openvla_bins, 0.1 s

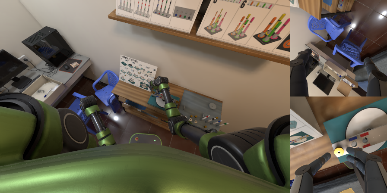R 86 -52 972, 4 47 88, 77 54 -32, 38, tips 0 -28 145, 12 28 147, -12 27 146. L -435 97 805, -35 -4 94, -13 99 0, 126, tips 0 75 145, 12 -74 147, -12 -74 147. Base. Camera 989, 0 -44 -90

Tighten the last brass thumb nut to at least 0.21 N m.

128 127 129 128 110 89 77 128 128 128 128 128 128 128 128 128 128 128 128 128 128 128 255 128 128 128 128 128 128 128 128 128 128 128 128
